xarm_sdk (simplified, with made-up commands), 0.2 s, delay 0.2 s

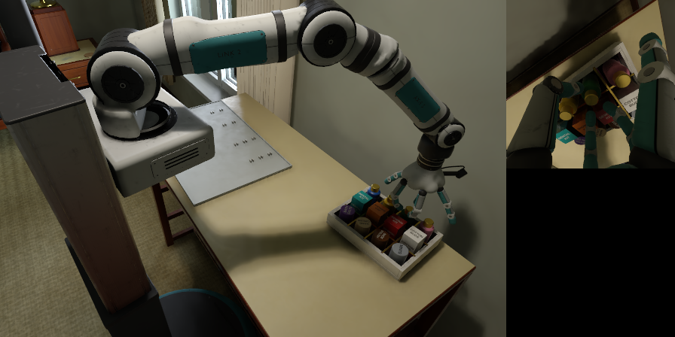R 640 -351 105, -3 -2 -100, -100 2 3, 44, tips 0 -31 146, 101 -33 138, 17 24 146, -17 24 146, -101 -33 138. Base. Camera -123 -594 799, 48 60 -64, 78 -62 0
arm.set_servo_cartesian([639.9, -351.1, 105.1, 178.4, -0.9, -91.3])
arm.set_gripper_position(235)
arm.move_thumb(0.0, -30.7, 146.1)
arm.move_index(101.5, -33.0, 138.3)
arm.move_middle(17.3, 24.3, 146.3)
arm.move_ring(-16.9, 23.5, 146.2)
arm.move_little(-101.5, -33.1, 138.2)
base.move(0.0, 0.0, 0.0)

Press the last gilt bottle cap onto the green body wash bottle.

arm.set_servo_cartesian([624.8, -336.3, 185.1, 178.8, -0.3, -91.3])
arm.set_gripper_position(418)
arm.move_thumb(0.0, -48.5, 146.2)
arm.move_index(112.1, -36.4, 129.4)
arm.move_middle(28.3, 39.0, 146.3)
arm.move_ring(-28.1, 39.2, 146.3)
arm.move_little(-111.6, -36.6, 130.1)
